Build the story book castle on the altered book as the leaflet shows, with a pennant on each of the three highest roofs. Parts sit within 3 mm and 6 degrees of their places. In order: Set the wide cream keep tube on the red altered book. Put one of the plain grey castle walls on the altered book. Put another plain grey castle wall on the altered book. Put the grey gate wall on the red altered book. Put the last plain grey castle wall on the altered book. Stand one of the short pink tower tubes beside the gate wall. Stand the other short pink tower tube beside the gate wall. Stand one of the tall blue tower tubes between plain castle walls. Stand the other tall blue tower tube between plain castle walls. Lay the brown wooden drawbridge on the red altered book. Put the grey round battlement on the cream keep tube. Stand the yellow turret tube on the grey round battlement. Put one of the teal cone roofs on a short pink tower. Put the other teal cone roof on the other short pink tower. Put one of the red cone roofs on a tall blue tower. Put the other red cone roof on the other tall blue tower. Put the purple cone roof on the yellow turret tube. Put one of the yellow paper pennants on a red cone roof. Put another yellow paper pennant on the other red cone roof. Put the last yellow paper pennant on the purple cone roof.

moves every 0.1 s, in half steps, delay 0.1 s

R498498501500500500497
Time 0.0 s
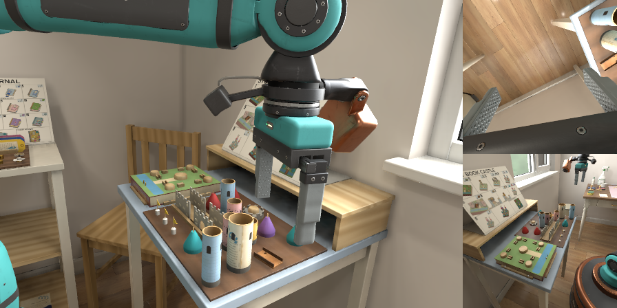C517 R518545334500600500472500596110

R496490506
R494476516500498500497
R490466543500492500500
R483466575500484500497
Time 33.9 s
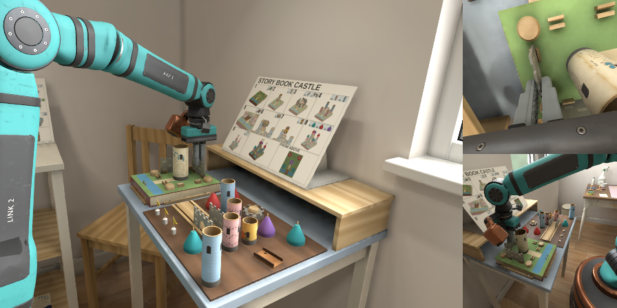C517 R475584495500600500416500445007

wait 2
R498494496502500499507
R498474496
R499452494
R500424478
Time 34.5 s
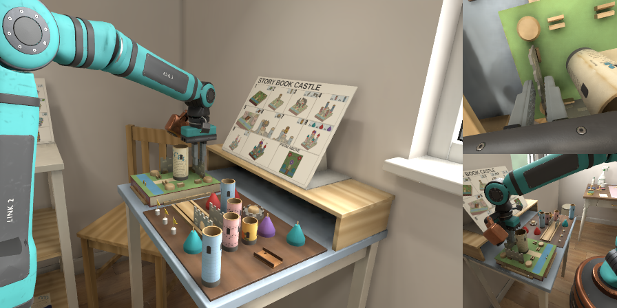C517 R475583495500600500416500445014

R504412454
R510426415
R517452383
R519480360
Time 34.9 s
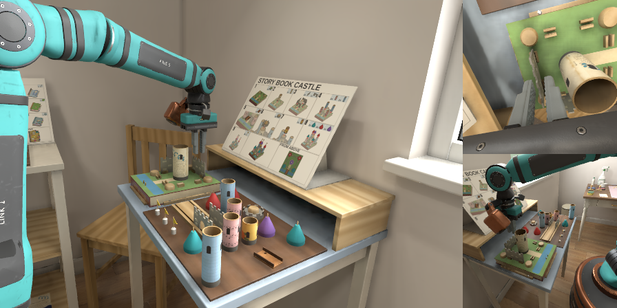C517 R476570487500600501416501445014

R520492353497500499504
R519496351
R519498351
R519498351
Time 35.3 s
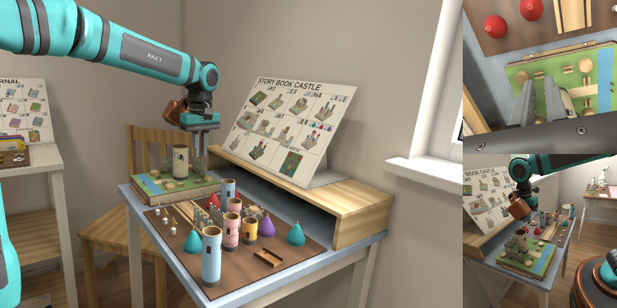C517 R480569463500600501416501445014

R521498350
R521500350
R521502350
R520508353
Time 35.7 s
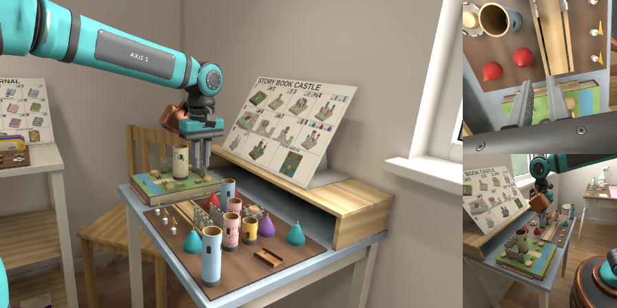C517 R483569439500600501417501445018

R518520358
R516544377
R512566405
R507570441
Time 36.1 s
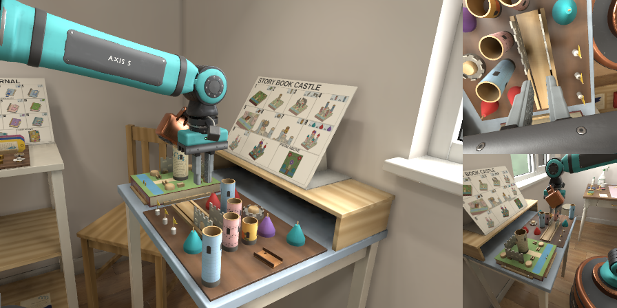C517 R486573417500600501417501445018

R503560470
R500536487
hold
hold
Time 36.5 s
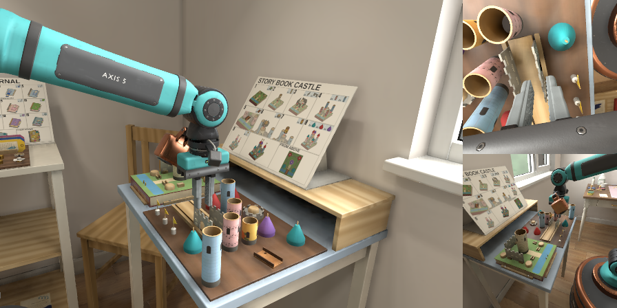C517 R487582411500600500416500445018

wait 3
R500500500
hold
hold
R498510501
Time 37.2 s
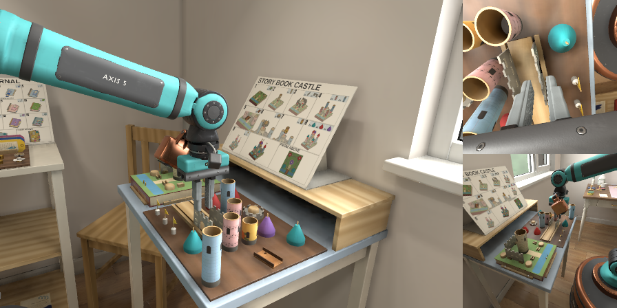C517 R487583411500600500416500445018

R498522501
R498534501
R498538501
R497532499
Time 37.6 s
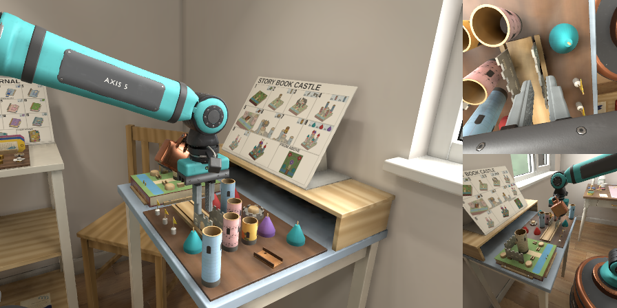C517 R487587412500600500416500445018

R498524501
R499514498
hold
hold
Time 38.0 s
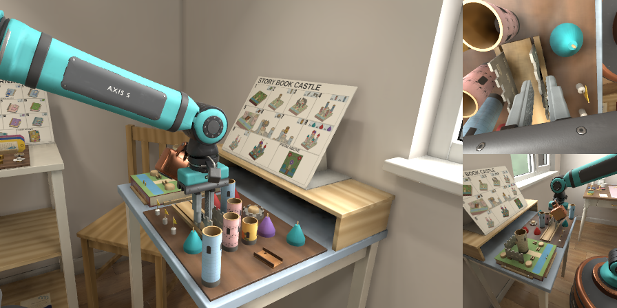C517 R487591412500600500416500445018

R497498499500500500497
hold
hold
R500498500500500500497
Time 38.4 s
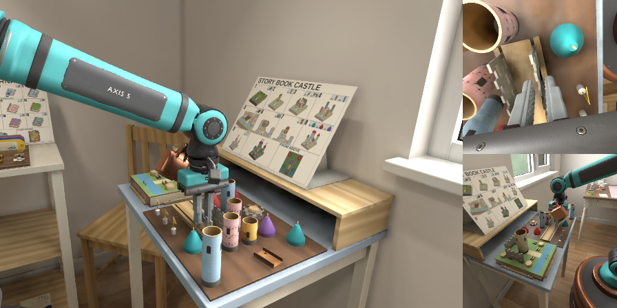C517 R487591412500600500416500445015

hold
R500498500500500500497
hold
R497498499500500500497
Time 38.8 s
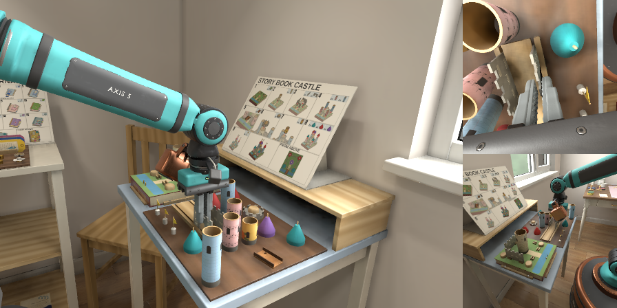C517 R487591412500600500416500445008

hold
hold
hold
hold
R497476499
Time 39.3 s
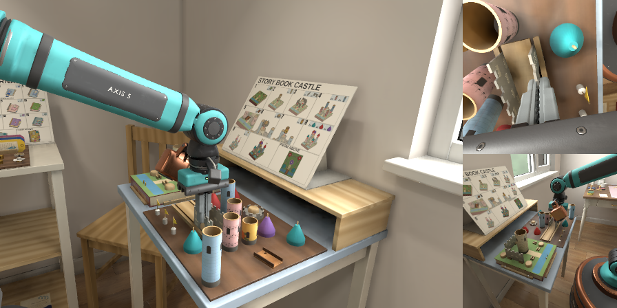C517 R487591412500600500416500445003

R496452502
R486418518
R475400541
R455410573
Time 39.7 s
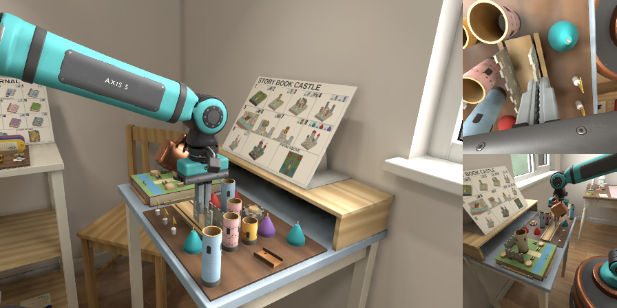C517 R485581414500600500416500445003

R441434598
R429466615
R424484623
R422494627
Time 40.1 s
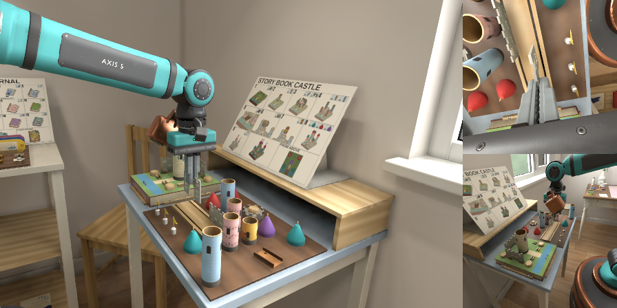C517 R475572431501600499416500445003

R420498628
R420500628
R420500628
R422502627503500501500
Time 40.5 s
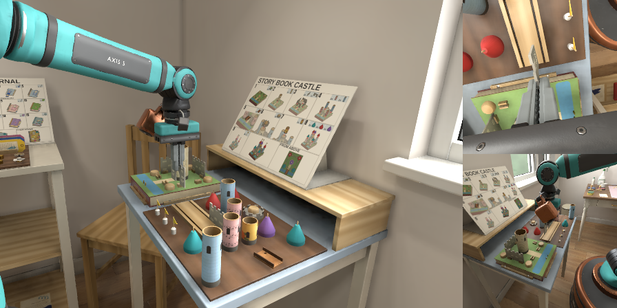C517 R463572452501600499416500445003

R422504627
R426514618
R434526603
R454536571
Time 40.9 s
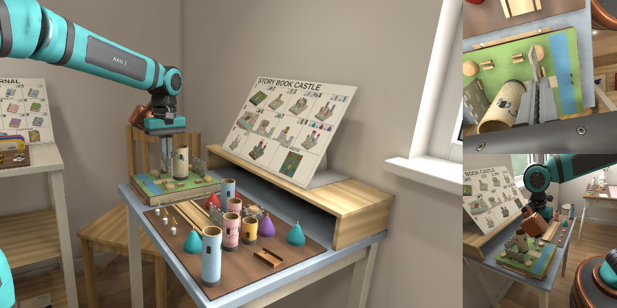C517 R451574472501600499416500445003

R475538539
R489528514
hold
hold
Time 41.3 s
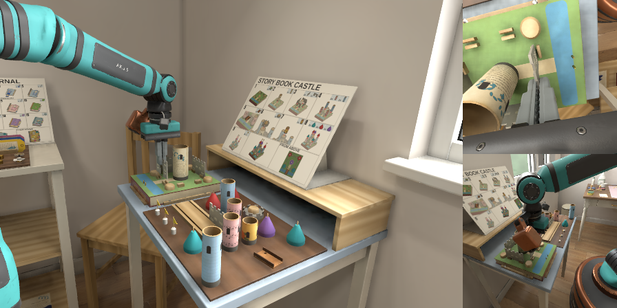C517 R448579477501600500416500445003

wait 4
R500498496
hold
hold
hold
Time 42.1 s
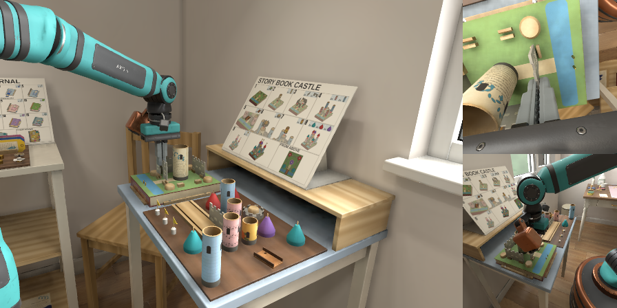C517 R448580477500600500416500445003

hold
R497500499
R497504499
R497508499
R499512498
R499514498
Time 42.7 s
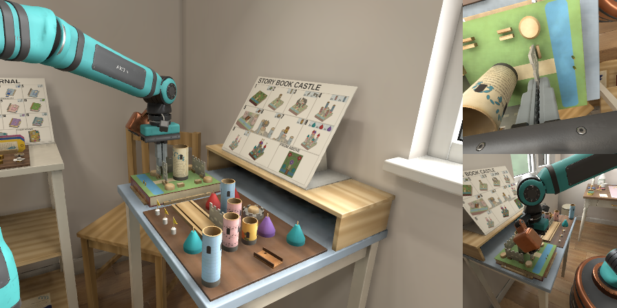C517 R448581477500600500416500445003

R499514498
R499514498
R499514498
hold
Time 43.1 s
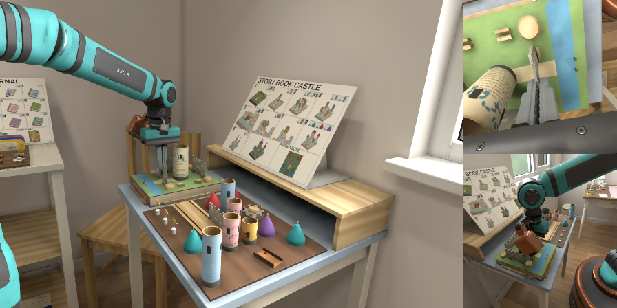C517 R448583477500600500416500445003

hold
hold
R498500496500500500496
R498498496500500500505
hold
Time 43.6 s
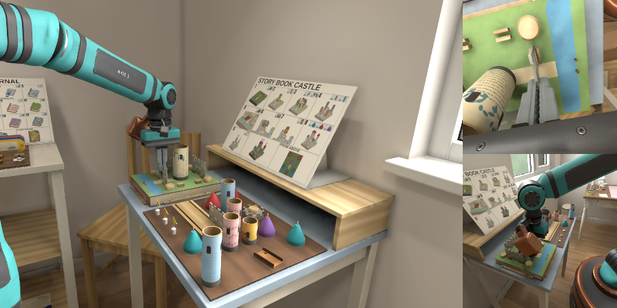C517 R448584477500600500416500445003

hold
hold
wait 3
R499494498500500500508
R499478498
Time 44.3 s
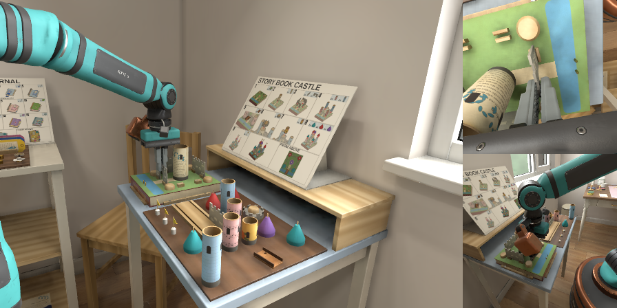C517 R448584477500600500416500445007

R502458495
R519440475
R538434450
R562448421
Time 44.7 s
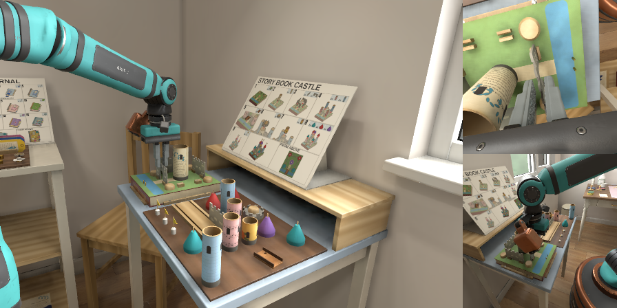C517 R449578476500600500416500445014

R576470405
R584488395
R588496393499500498504
R587498391
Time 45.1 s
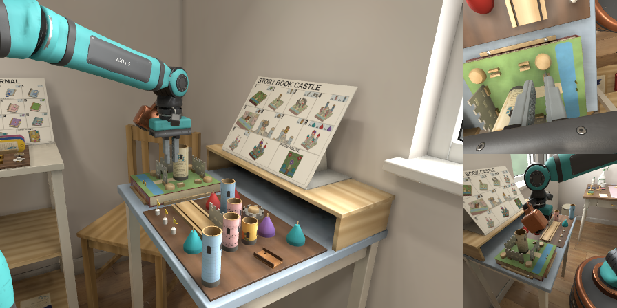C517 R461573461500600500416500445014

R587498391
R587498391
R589498390
R590502392
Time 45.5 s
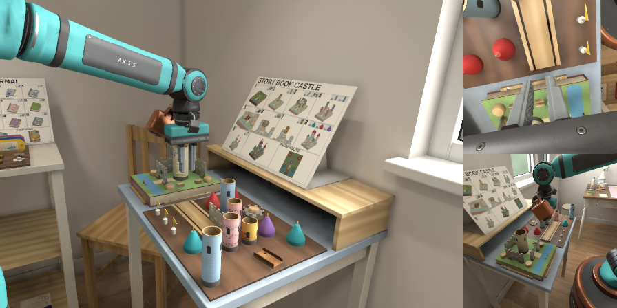C517 R476573443500600500416500445018

R586510394
R575528408
R561544424
R541550451
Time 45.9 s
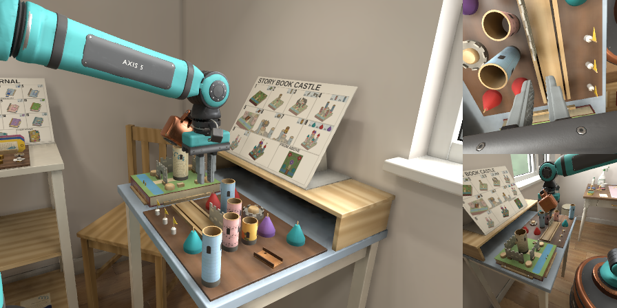C517 R489575427500600501416500445018

R522546472
R508530489500500500500
hold
hold
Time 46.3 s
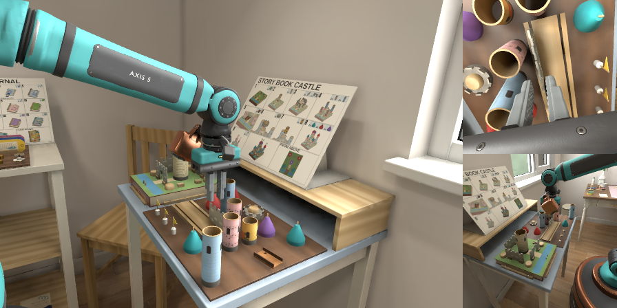C517 R493582422500600500416500445018

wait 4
R498498501
hold
hold
hold
R497510499
R498522496
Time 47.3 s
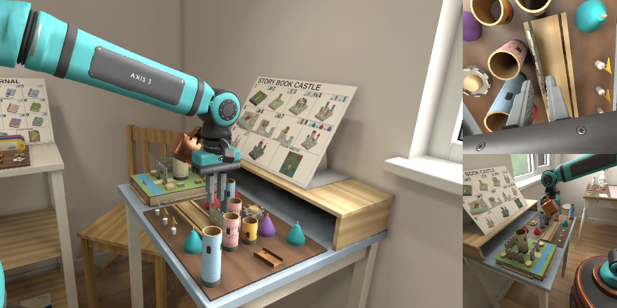C517 R493583422500600500416500445018

R498534496
R499536498
R497532499
R497524499
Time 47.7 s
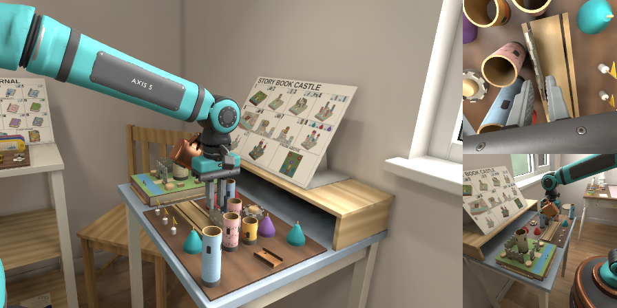C517 R493588422500600500416500445018

R497514499
hold
hold
R499498498500500500497
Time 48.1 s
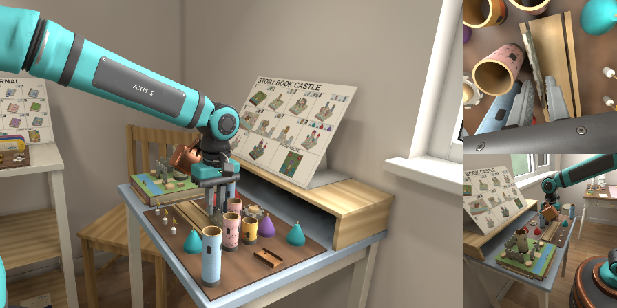C517 R493591422500600500416500445018

R499498498
hold
R499498498500500500497
hold
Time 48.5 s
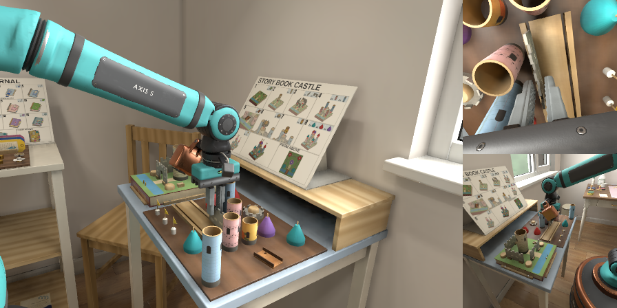C517 R493591422500600500416500445011

R497498499500500500497
hold
R498498501500500500497
hold
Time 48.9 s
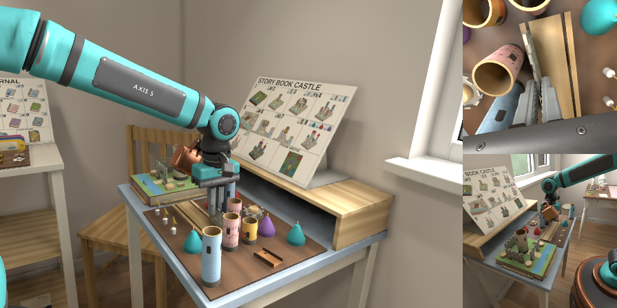C517 R493591422500600500416500445002

hold
R499498498
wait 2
R499476498
R497450499
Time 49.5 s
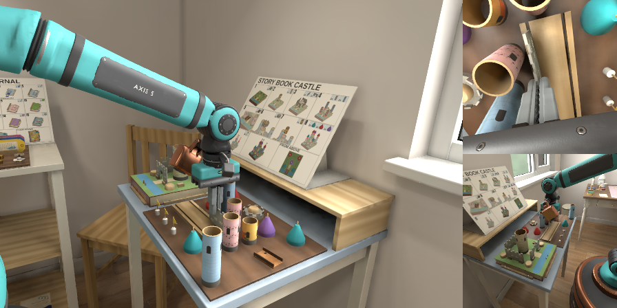C517 R493591422500600500416500445002

R497410499
R497384499500498500500
R495376504500486500500
R491384513500472500500
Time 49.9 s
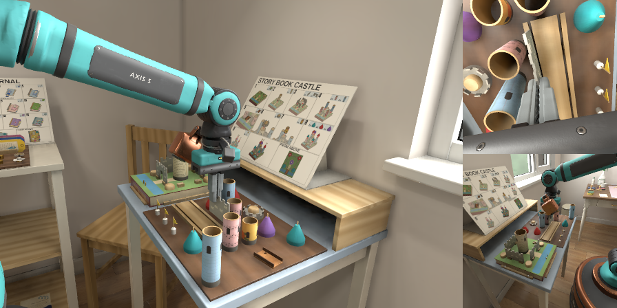C517 R493577422500600500417500445002

R484406526500458500500
R477424536500452500500
R472442547500450500500
R466456554498450501500
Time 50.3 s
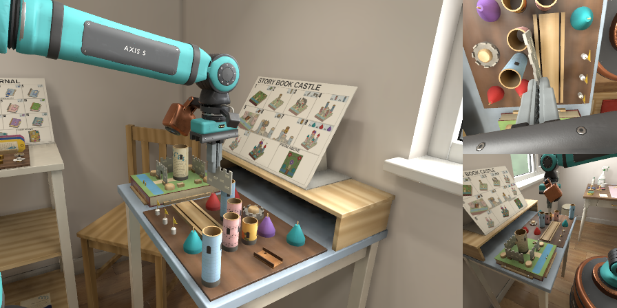C517 R491562426500600500431500427002

R464470562500448500500
R461478566500448500500
R459486567500448500500
R457492567500450500500
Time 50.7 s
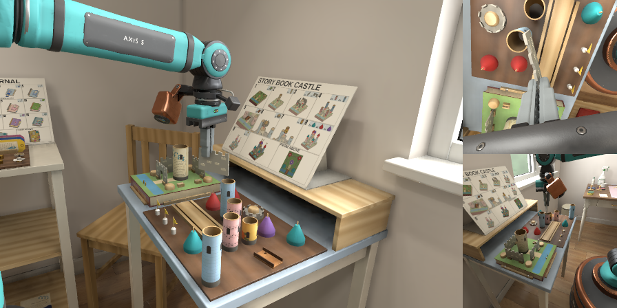C517 R485557436500600500455500410002

R458496569500450500500
R458498569500450500500
R460502568500450500500
R459508567501450502500
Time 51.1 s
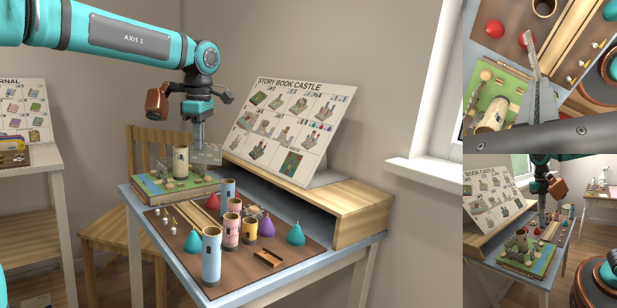C517 R478556448501600499483500401002

R461514566501450502500
R460520564501448502500
R463528560500448500500
R465538557500448500500
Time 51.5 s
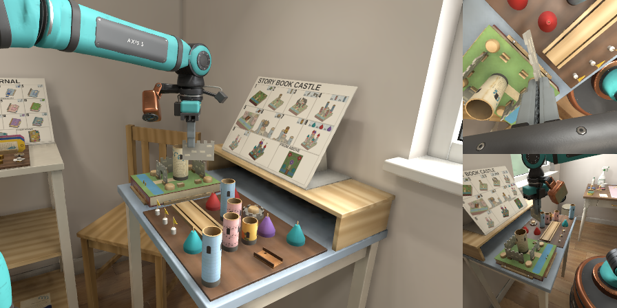C517 R472559459500600500512500401002

R471550550500450500500
R474558542501450502500
R478566528501454502500
R485568519503458501500
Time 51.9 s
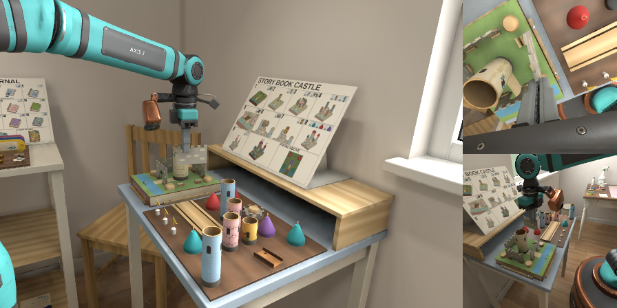C517 R467567467500600499540499408002

R492564511502470499500
R495552504
R498532501500494500500
hold
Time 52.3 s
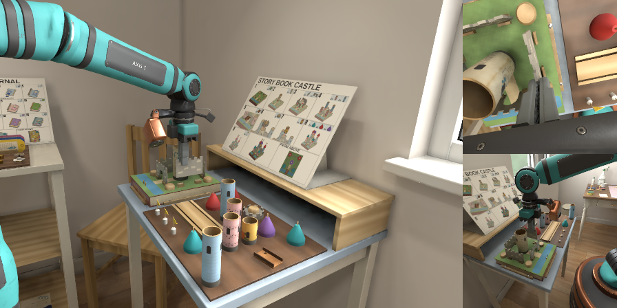C517 R466578470500600500555500416002

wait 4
R498496496
hold
hold
R498500496
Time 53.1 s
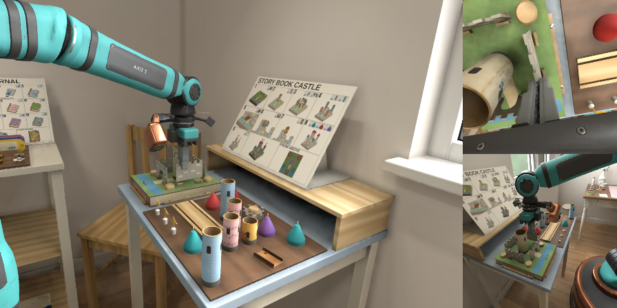C517 R466579470500600500555500416002

R497504495
R496508495
R496512497
R496514497
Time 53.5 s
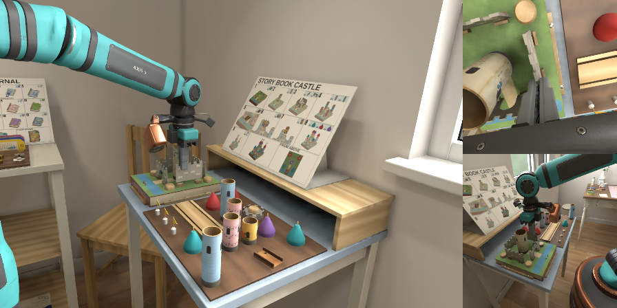C517 R466580469500600500555500416002

R499516498
R499516498
R499514498
R499510498
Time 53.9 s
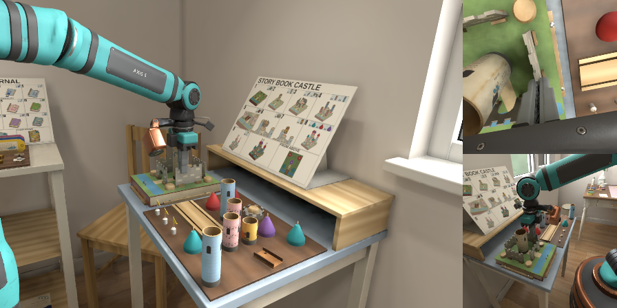C517 R466583469500600500555500416002

hold
hold
R499498498
R499498498500500500506
hold
